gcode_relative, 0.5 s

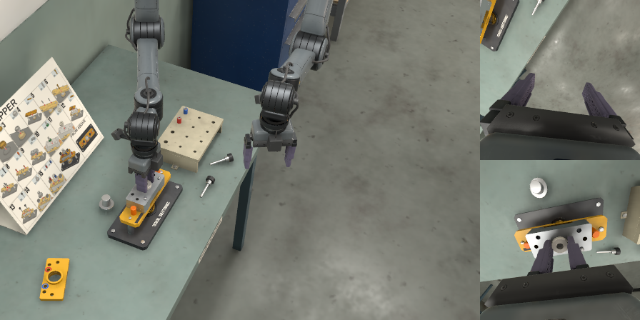R 391 -272 125, 0 0 -100, -87 49 0, 30. L 490 29 293, 0 0 -100, 0 100 0, 94. Base. Camera 1592 -303 1461, -68 16 -72, 14 99 8

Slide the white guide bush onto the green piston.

T1 G91 G1 X0.0 Y0.2 Z-5.5 A0.0 B0.0 C0.0 S42.2
